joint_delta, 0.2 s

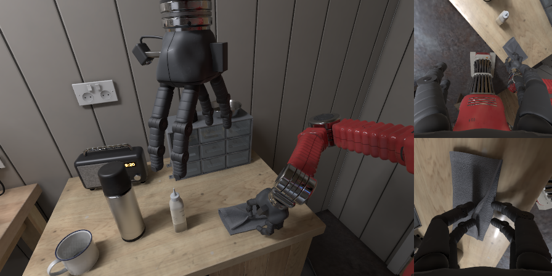R joints 71 50 -85 135 -130 102 115, 406 -219 900, 33 -21 -92, -77 50 -39, 29, tips 18 -23 147, 18 22 147, -18 23 146, -18 -22 147. L joints 141 8 -109 70 -43 98 -33, 472 3 1295, 0 0 -100, 0 -100 0, 126, tips 18 74 147, 18 -74 147, -18 -74 147, -18 74 147. Torso joints 445. Camera 325 230 1445, 44 -76 -48, -88 -47 -5

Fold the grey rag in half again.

R491496535480576491529496t500501500i500499500m500499500r500501500
